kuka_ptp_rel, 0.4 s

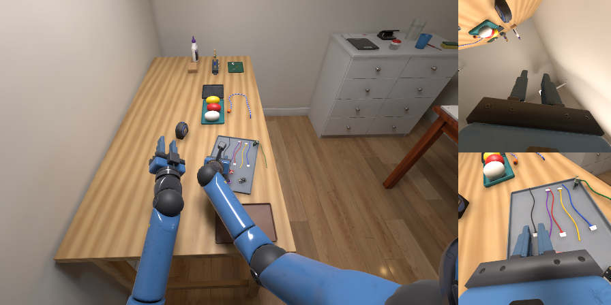R joints -21 26 71 -44 -58 -126, 734 -102 22, 78 -32 -53, -39 -92 -1, 17. L joints -20 7 110 -43 -32 -1, 662 90 214, 100 2 5, -5 78 63, 30. Torso joints 580. Camera 110 -15 707, 69 -13 -72, -18 -98 0

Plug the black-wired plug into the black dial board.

R: PTP_REL {A1 0.07, A2 -0.12, A3 0.13, A4 0.02, A5 0.03, A6 -0.06}
R: GRIP(7.9)
